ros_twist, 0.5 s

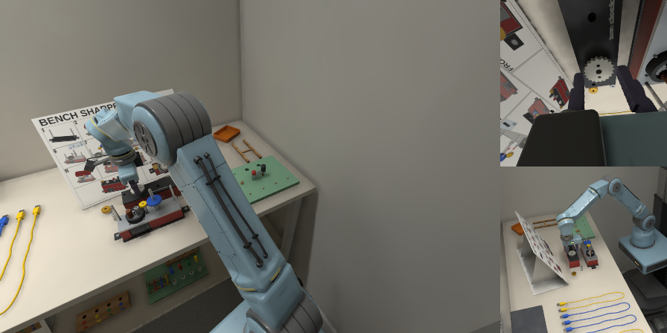R 619 95 82, 1 0 -100, -98 18 0, 44. Base. Camera 5 130 549, 59 -50 -64, -64 -76 0

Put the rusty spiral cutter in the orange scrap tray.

twist: {linear: {x: -0.105, y: 0.051, z: 0.065}, angular: {x: 0.00, y: 0.00, z: 0.00}}
gripper: {position: 0.018}
cmd_vel: {linear: {x: 0.000, y: 0.000}, angular: {z: 0.000}}
